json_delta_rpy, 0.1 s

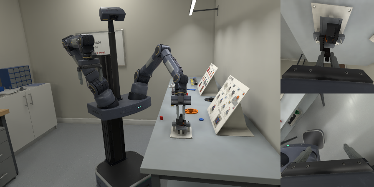R 269 -344 328, 0 0 -100, 0 -100 0, 110. L 647 -13 105, 32 -39 -86, 78 63 0, 19. Base. Camera 1302 -805 511, -76 60 -25, 63 78 -6

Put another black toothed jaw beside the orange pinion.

{"left": {"position": {"x": 0.1, "y": -0.3, "z": -1.1}, "grip": 0.00}}
